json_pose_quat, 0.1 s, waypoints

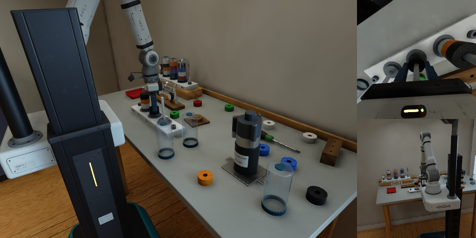R 99 -334 72, 0 1 -100, 96 -29 0, 44. Base. Camera -808 3 465, 80 -41 -44, -48 -88 -6
{"arm": {"position": [0.099, -0.334, 0.072], "rotation": [0.002, -0.802, -0.598, -0.003], "gripper": 0.044}, "base": [0.000, 0.000, 0.000]}

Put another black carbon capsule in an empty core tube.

{"arm": {"position": [0.099, -0.334, 0.073], "gripper": 0.052}, "base": [0.001, 0.000, 0.000]}
